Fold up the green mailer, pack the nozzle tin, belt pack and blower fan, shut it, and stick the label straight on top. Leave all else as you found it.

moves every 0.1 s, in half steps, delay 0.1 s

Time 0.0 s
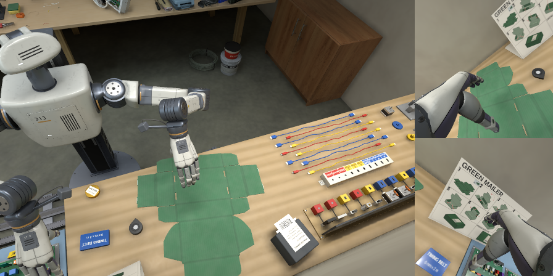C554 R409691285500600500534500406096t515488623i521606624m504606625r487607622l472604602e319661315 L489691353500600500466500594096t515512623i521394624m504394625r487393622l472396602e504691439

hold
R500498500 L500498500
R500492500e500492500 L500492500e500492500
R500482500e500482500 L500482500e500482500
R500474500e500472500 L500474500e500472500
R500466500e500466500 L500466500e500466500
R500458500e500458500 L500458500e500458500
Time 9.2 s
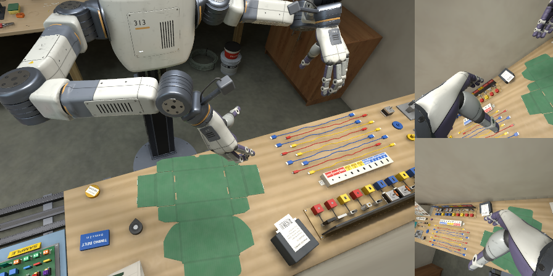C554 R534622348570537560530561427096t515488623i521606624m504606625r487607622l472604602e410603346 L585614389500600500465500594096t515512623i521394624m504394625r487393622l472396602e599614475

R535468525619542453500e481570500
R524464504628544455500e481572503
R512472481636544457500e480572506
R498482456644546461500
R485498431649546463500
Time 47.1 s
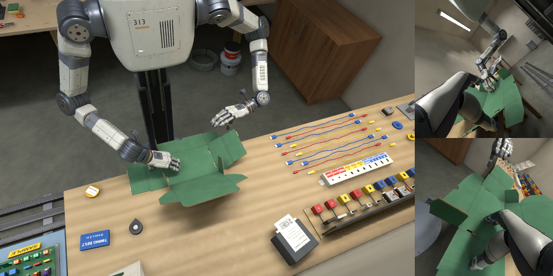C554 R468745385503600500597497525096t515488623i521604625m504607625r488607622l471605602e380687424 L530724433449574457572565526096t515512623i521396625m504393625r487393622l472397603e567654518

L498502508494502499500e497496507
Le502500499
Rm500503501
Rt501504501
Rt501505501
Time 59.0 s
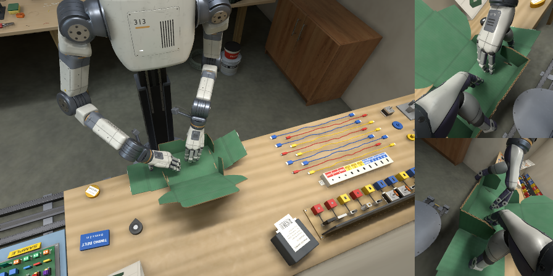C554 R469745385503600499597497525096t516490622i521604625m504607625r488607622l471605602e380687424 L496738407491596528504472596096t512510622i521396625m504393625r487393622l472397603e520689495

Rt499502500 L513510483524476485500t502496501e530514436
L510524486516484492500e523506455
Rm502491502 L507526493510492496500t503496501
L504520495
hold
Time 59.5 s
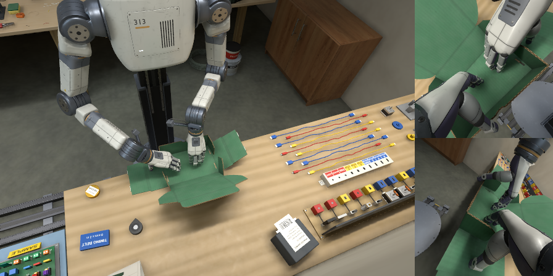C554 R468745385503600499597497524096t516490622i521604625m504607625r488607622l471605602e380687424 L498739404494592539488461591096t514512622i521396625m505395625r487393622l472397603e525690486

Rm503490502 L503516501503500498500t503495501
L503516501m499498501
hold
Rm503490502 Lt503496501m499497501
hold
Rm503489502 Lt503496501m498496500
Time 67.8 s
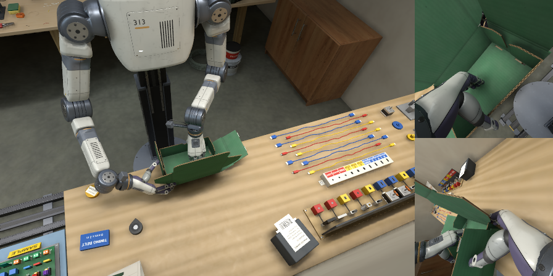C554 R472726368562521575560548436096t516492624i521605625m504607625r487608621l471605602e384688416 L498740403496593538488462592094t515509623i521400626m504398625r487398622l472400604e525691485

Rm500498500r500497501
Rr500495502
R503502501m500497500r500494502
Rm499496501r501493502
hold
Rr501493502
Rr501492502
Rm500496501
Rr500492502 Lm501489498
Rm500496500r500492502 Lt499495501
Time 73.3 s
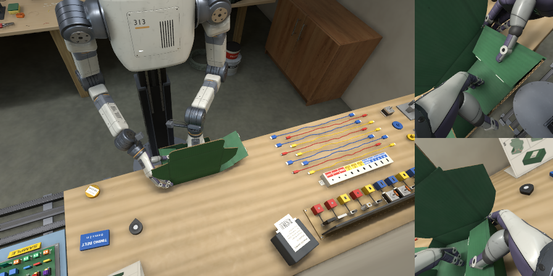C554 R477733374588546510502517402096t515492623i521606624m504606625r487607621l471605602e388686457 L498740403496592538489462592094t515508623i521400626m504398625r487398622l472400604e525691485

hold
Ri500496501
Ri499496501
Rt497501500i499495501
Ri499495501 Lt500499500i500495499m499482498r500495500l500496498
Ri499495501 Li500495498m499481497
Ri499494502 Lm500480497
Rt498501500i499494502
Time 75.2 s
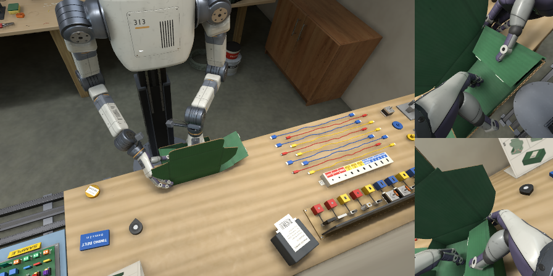C554 R477733374588546510502518402096t516491623i521600625m504606625r487607621l471605602e388686457 L498740403496593537489463592096t516509623i521395624m504397626r487393622l472396602e525690485

hold
Lt500498500m499476493
Lm499479494
Lm499482495
Lm499485496
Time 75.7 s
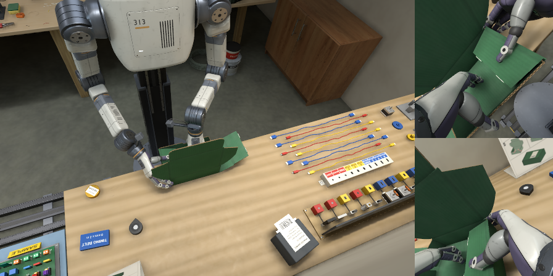C554 R477733374588546510502518402096t516491623i521600626m504606625r487607621l471605602e388686457 L498739403496593536489464592096t516509623i521395624m504386623r487393622l472396602e525690486

Ri500492502 Lm499489497
Lm499492499
Lm499495500
Lt499499500m499498501
Lm499500501
Rt496502500 Lm499502502
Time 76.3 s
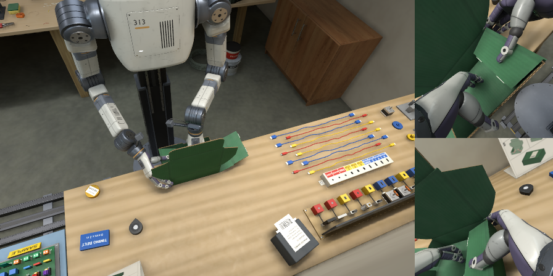C554 R477734373588546510502518402096t516491623i521600626m504606625r487607621l471605602e388686457 L498739402496594535489465593096t516509622i521395624m504383623r487393622l472396602e525690486

Lm499504502
Lm499505503
Lm499507503
Lm499509503
Lm499510503
Lm500512504
Lm500513504
Lm500515504
Lt499498501m499516504
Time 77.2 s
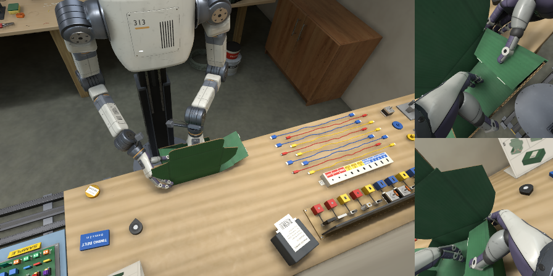C554 R477734373588546510502518402096t515491623i521599626m504606625r487607621l471605602e388686457 L498739402496594535489465593096t516510622i521395624m504388624r487393622l472396602e525690486

Lm499515503
Lm500513503
Lm500510502
Lm500506502
Lm500503501
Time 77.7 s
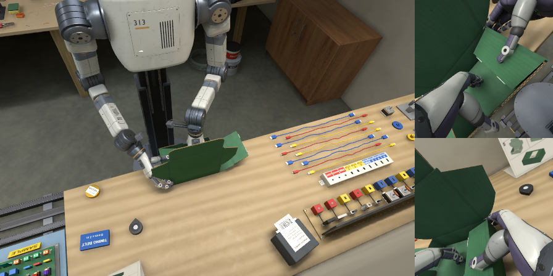C554 R477734373588546510502518402096t515491623i521599626m504606625r487607621l471605602e388686458 L498740402496593537489463592096t515512622i521395624m504401627r487393622l472396602e525690485

Lm500501501
Lm500498500
Lm500497500
Lm500495500
Lm500494500
Lm500493500
Lm500491499
Lm501490499
Lm501489499
Lm500488499
Rt497502500 L501508509m500487499
L498494515m500486498
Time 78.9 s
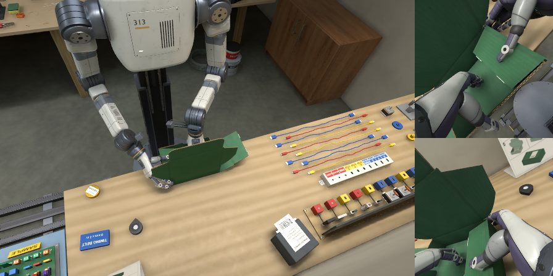C554 R477734373588546510502518402096t515491622i521599626m504606625r487607621l471605602e388686457 L498740403496592538489462592096t515510623i521395624m504399626r487393622l472396602e525690485

L497468521t500493503i500515502m500508500r500511500l500508504
Ri499494501 L495432522t500495502i500517502m500511500r500512500l500509505
L498404520503502501500t500497501i500514501r500510499
Ri499497500 L505394518498506501500t500502499i500510499m500511499r500510499l500507503
Ri500498500 L522410517494512502500t500503499i500503499m500511499r500511500l501508503
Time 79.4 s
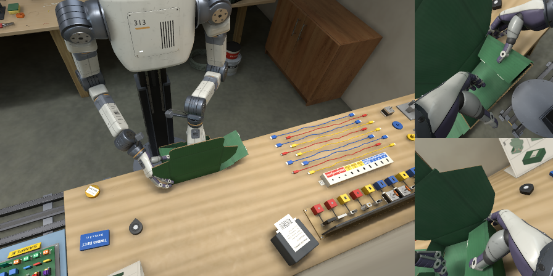C554 R477734374588546510502518402095t515491622i520595627m504606625r487607621l471605602e388686458 L498725407496592539489461591082t515505625i521411626m504405626r487405622l472405607e525690486

L548444517488522503500i500504500m500512500r500511500l501509502
R499504498498502501500i500497501 L570476517482528505500t500493501i500504500m500501500l500507501
L577492517480532506500t501473502i500514499m500503500
L578496515477534505500t500491500i500502500m500502500
R500504500500500500500i500499500 L575498514477534505500t500495498
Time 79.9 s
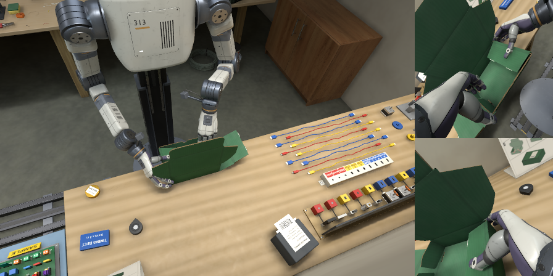C554 R477734374588546510502517402095t516491622i521595627m504606625r487607621l471605602e388685458 L511715411500596527510473596058t515492626i521423625m504415625r487417621l472415609e538685494

Ri500499500 L575498514477532505500t500500498
Ri500501500 L576498516479530504500t500495500i500503500m500503500
Ri499500500 L579500516477532505500t501476498i500513499m500507499
L579500516478532507500t500498500i500498500m500499500
Ri500499500 L583504516478532507500i500494500m500497500
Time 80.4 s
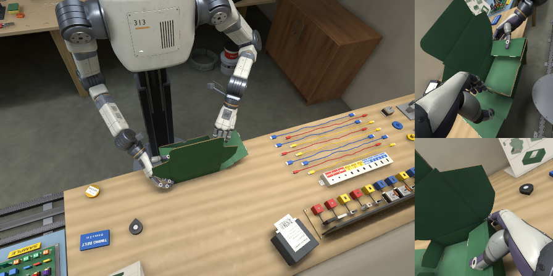C554 R477734374588546510502518402095t516491623i520597626m504606625r487607621l471605602e388685458 L530714414501600508538493592041t516480624i521426625m504422625r487417621l472415609e561667509

L591508516478532509500e584380520
L596516517479528511500e566394510
L598524516480524513500e528442511
L596530517481522512500e494494513
L600532520480522513500
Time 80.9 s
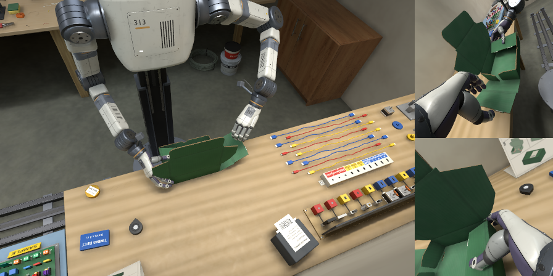C554 R477734374588546510502518402095t516491623i521597626m504606625r487607621l471605602e388685458 L552718417492599491558512580055t515488624i521418625m504418625r487417621l472415609e578642514

R499502498 L594530518481522512500
L560518512486514509500
hold
L500500500
hold
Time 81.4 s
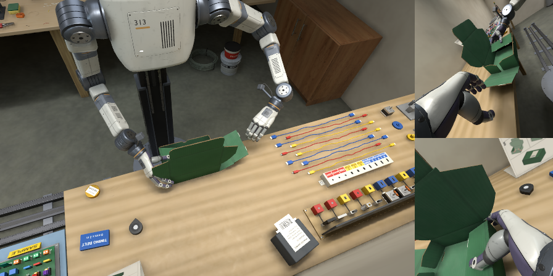C554 R477734374588546510502518402095t516491623i521597626m504606625r487607621l471605602e388685458 L567723420483597482566525571055t515488624i521418625m504418625r487417621l472415609e573649515

hold
hold
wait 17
Rt496501500
L500502500
L499522503496500505500
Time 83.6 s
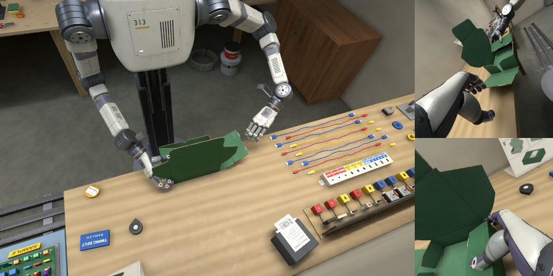C554 R477734374588546510502518402095t516491623i521597626m504606625r487607621l471605602e388685458 L567722420484597482566524571055t515488624i521418625m504418625r487417621l472415609e573649515

L500548507490500511500
L499568513487500513500
Ri500503499 L498568511485502514500
Ri500505499 L481546500483506518500
Ri500507498 L460518485479514523500
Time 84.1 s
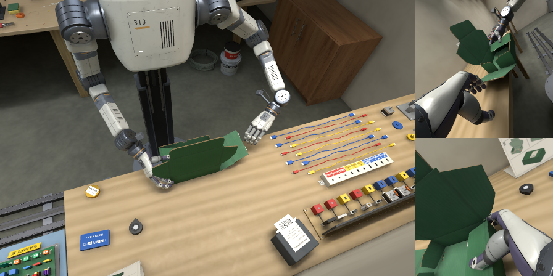C554 R477734374588546510502518402096t515491623i521598626m504606625r487607621l471605602e388685458 L566735422475593473563537568055t515488624i521418625m504418625r487417621l472415609e564662511

Ri500506499 L452488476479522523500
Ri500504499 L454470472482530521500
L457470473486532519500e516514454
Rt498501500 L459476472487534517500
Rt499501500 L457490473490534518500m500499501
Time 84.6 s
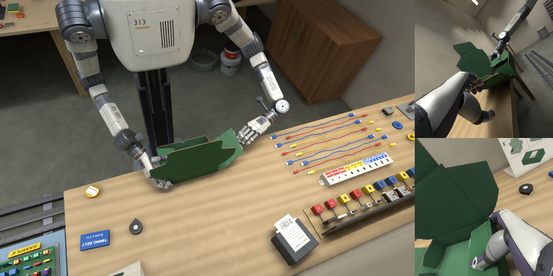C554 R477734374588546510502518402096t514491623i521607624m504606625r487607621l471605602e388685458 L555730416452581467567558547055t515488624i521418625m504418625r487417621l472415609e564669501

Ri501499500 L459496472490534521500
L451502472489530524500
Rt499501500 L443502470488526526500
L428498468488516526500
Rt499501500 L413494467490508525500
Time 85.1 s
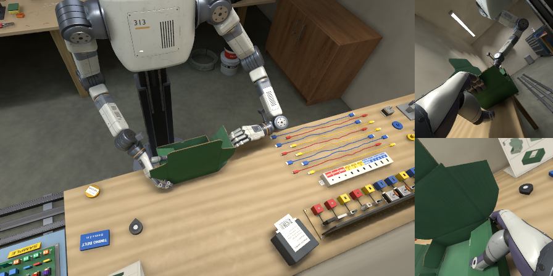C554 R477734374588546510502518402096t515492622i521606624m504606625r487607621l471605602e388685458 L542729409430567474563575523055t515489624i521418625m504418626r487417621l472415609e560677485

L411492468497502507500
Rt500501500i500499500 L419494473506500484500e487504520
Ri500498500 L439504479512500466500
Ri500496501 L454514484514500463500
Rt499500500i500492503 L466532488513500461500
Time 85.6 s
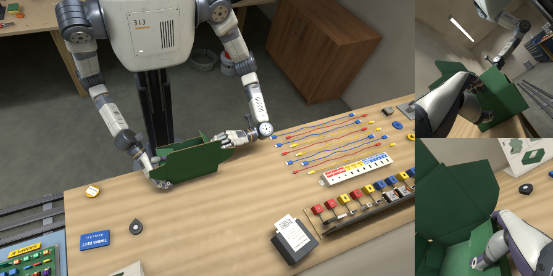C554 R477734374588546510501518402096t516492622i521606623m504606625r487607621l471605602e388685458 L524728403431569477565572522054t515488624i521418625m504419625r487417621l472415609e557679486

Ri500490503 L473544491513500461500t500496500i500504500m500503500r500504500l500503500
Ri500490503 L482542495514500465500t500495500i500505500m500504500r500505500l500504500
L493528497510498470500t500495500i501500500m500501500r500505500l500504500
Ri500493502 L502518499509498473500t500496500i500499500m500498500r500505500l500504500
L503518501510500470500t500496500r500501500l500504500
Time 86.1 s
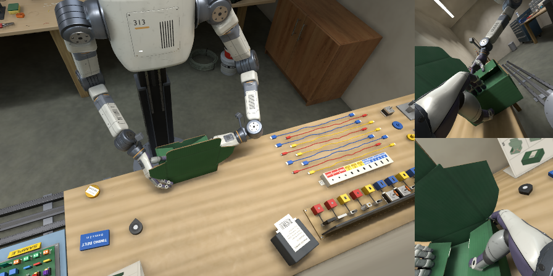C554 R477734373588546509501518402096t516491622i521598626m504606625r487607621l471605602e388685458 L519736401455588485583548529049t515484624i521420625m504420625r487422621l472419609e559678487

Ri500496501 L502518499511500469500t500496500r500500501l500504500
L500518500510500470500t500496500r500499500l500504500
Rt497501500i500499500 L501518502511500472500t499496500r500501500l500504500
L503514501510500475500t499496500r500501500l500505500
Ri500501500 L504512500510500475500t500496500l500505500
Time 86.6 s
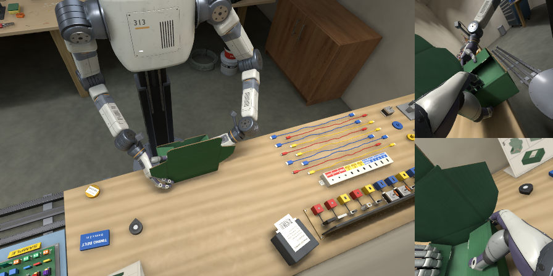C554 R477734374588546510502518402094t517491622i521595627m504606625r487607621l471605602e388685458 L520740401478597492592524531046t515479624i521418625m504418625r487420622l472425609e562676486

L503512501508500476500t500497500l501500500
L503512501509500477500t500497500
Rt496501500i501500499 L503512501509498480500t500497500l500499500
L504508502506498487500t500497500
Ri501501499 L505506504t500497500
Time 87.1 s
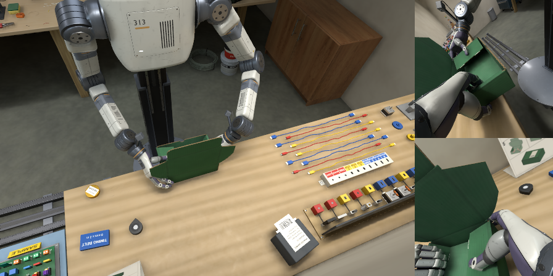C554 R477734374588546510502518402095t516491622i521597627m504606625r487607621l471605602e388685458 L521743402497600500594503533041t515474624i521418625m504418625r487421622l473426609e563676483

Ri500503500 L508504505498500501500t500497500
Ri500507499 L508502502497500507500t500497500
Ri500507498 L511500502498500508500t500497500
Rt496501500i500506498 L510500501496500509500t500497500
Ri500503499 L508500502496500509500r500500499
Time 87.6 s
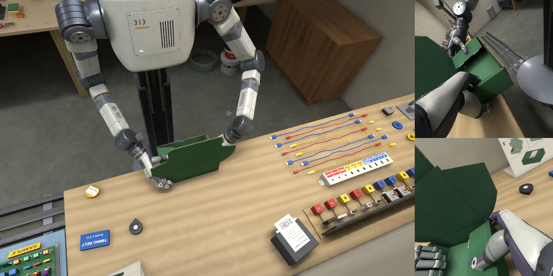C554 R477734374588546510501518402096t516491622i521603625m504606625r487607621l471605602e388685458 L522744402496600499594504533036t515469624i521418625m504418625r487420622l472425609e563675484

L508500502496500509500t500498500
Lt500497500l501500500
L504498500l501500500
L502498499499498503500t500497500l500500499
Lt499497500l499500500
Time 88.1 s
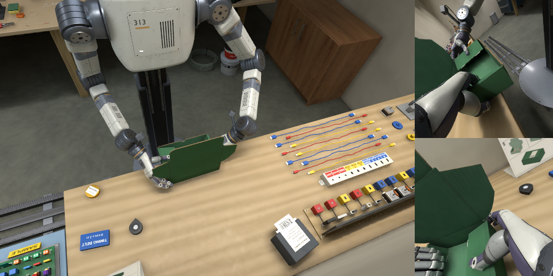C554 R477734374588546509501518402096t516491622i521606624m504606625r487607621l471605602e389685458 L524744403491600497594510532033t516466624i521418625m504418625r487420621l473424609e564675485

hold
Lt500497500
Lt500497500
Lt500497500
Rt495501500 Lt500497500
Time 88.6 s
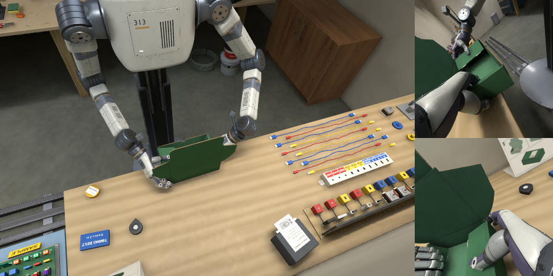C554 R477734374588546509501518402096t516491623i521606624m504606625r487607621l471605602e389685458 L524744403490599497594511533028t515461625i521418625m504418625r487420621l472424609e564675485

Lt500496498i500503500m500501500l500497500
Lt502481491i500512499m500506499r500503500
Lt505467482i500520497m500510498r500505500l500498500
Lt506464478i499524496m500512498r501506500l500502500
Lr501507499l500502500
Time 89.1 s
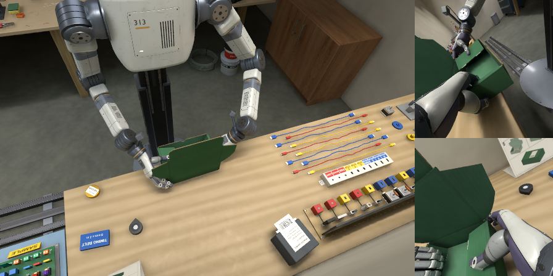C554 R477734374588546510501518402096t515491623i521606624m504606625r487607621l471605602e388685458 L524744403490599497594511533021t515456623i521421625m504420625r487421621l472421609e564675485

hold
Rt496501500 Lt505466480m500509498r500507499l500502500
Li500520495m500508498
Lm500508498r500505500l500502500
Rt497501500 Lt505469481i500519495r500506500l500502500
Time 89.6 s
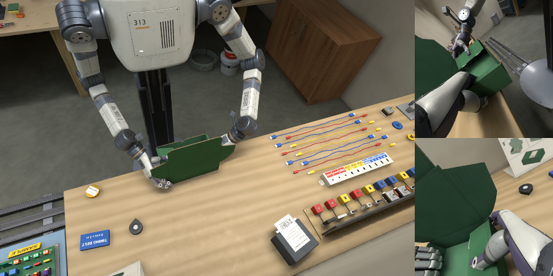C554 R477734374588546510502518402096t514492623i521606624m504606625r487607621l471605602e388685458 L524744403489599497594511533010t515451621i521426625m504426624r488426621l472424609e564675485

Rt498501500
Lt505471482i499518496m500506499r500506499l500503500
Lt505470482r500506499
Rt499500500 L500498500500500500500m500505499l500503500
Rt499500500 Lt504470482i499517495m500506498l500503500
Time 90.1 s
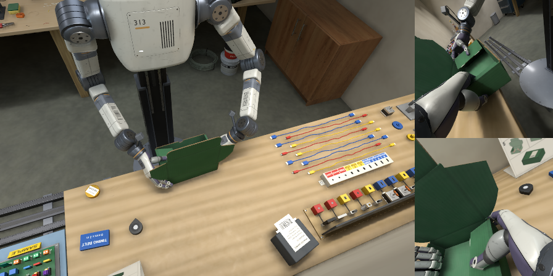C554 R477734374588546510502518402096t514492623i521606624m504606625r487607621l471605602e388685458 L524744403490599497594510532003t516448621i521430624m504430623r487431621l472426609e564675485

hold
Rt499500500 L501500497i500518495l501503500
Ll501502500
Rt499500500i499500500 Ll500501500
hold
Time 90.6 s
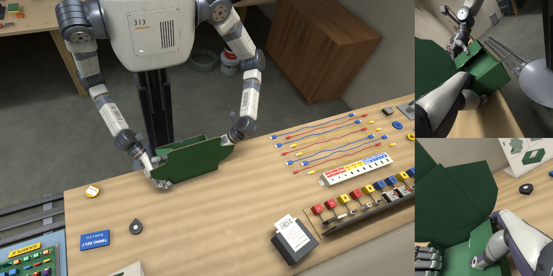C554 R477734374588546510502518402096t515492623i521606624m504606625r487607621l471605602e388685458 L524744403490600497594510532003t516448622i521430624m504430623r487431621l473428609e564675485

L500498500
Ri500499500
hold
Ri500498501 Lt504471482m501507498
Rt499500500i500499501
Ri500500501
hold
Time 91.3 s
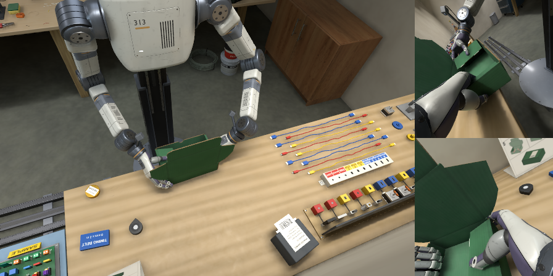C554 R477734374588546510502518402096t516492623i521606624m504606625r487607621l471605602e388685458 L524744403490600497594510532003t516448622i521430624m504430623r487431621l473428609e564675485

hold
hold
Lt503472483
Rt498501500
hold
Ri501499500
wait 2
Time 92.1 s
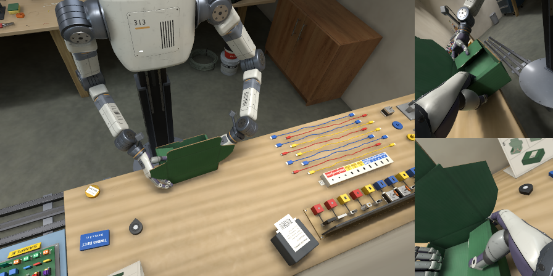C554 R477734374588546509501518402096t516491623i521605624m504606625r487607621l471605602e388685458 L524744403490599497594510532003t515449622i521430624m504430623r487431621l473428609e564675485

Rt497502500
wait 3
Rt497501500i500502499
Lt503472484i499517495l500501500
hold
Ri500503499
hold
hold
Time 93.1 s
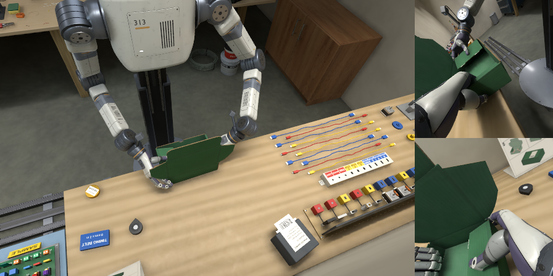C554 R477734374588546509501518402096t516491622i521605625m504606625r487607621l471605602e388685458 L524744403490599497594510532003t515449622i521430624m504430623r487431621l473428609e564675485

hold
Ri499500500
Lt503473484m500508497
hold
Ri500499500
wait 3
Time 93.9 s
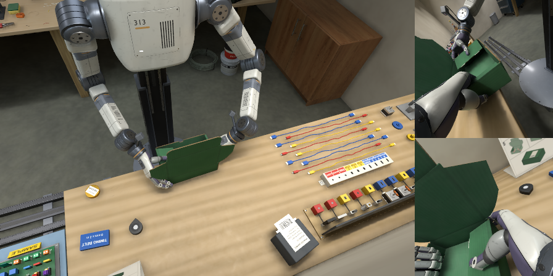C554 R477734374588546510502518402096t516492623i521606624m504606625r487607621l471605602e388685458 L524744403490599497594510532003t515449622i521430624m504430623r487431621l473428609e564675485

hold
Lr501505498
hold
hold
hold
hold
hold
hold
hold
hold
hold
hold
hold
hold
hold
hold
hold
Lm500509496r500506498
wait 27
Lt502481490i499512497m501507497r501504499l499500500
Lt501494497i500503499m500502499r500501500
Lt500501500i500499500m500499500r500499500l500499500
Lt500503500i500497500m500497500r500497500l501496500
Lt500506500i500495500m500495500r500494500l500495500
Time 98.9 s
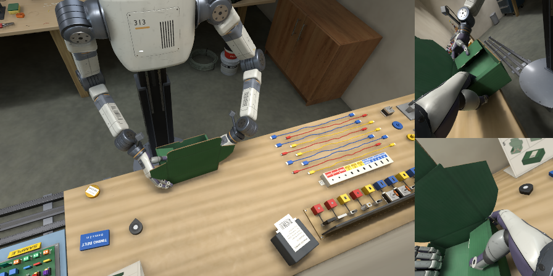C554 R477734374588546510502518402096t516492623i521606624m504606625r487607621l471605602e388685458 L524744403490599497594510532006t515451623i521429625m504429623r488430621l472427609e564675485

Lt499523501i500492501m500491501r500493500l500493500
Lt500524501r500496500l500498500
Lt500518501i500499500m500499501r500501500l500503500
Li500505500m500505501r500506501l500507500
L494500499i500508500m500508501r500506501
